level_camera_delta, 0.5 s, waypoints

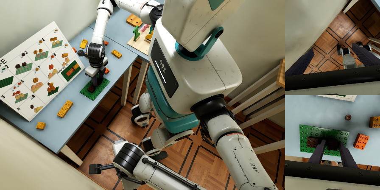R -118 902 559, 0 100 0, 51 0 86, 45. L 38 692 62, 0 100 0, -33 0 94, 128. Base. Camera 927, 14 87 47, 99 -16 0

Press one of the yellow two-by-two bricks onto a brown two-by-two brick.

R450454443504491509507 L500500500
